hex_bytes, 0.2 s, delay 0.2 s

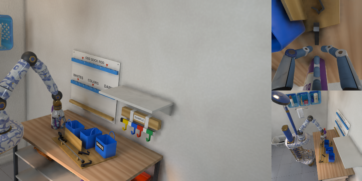R -479 904 1808, 4 100 8, -100 4 7, 28, tips 0 -22 146, 19 11 147, -19 11 147. Base. Camera 1759, 3 30 95, 99 -11 0

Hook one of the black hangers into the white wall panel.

8077F78C1800800800CDB800800800800800800800800800800800800
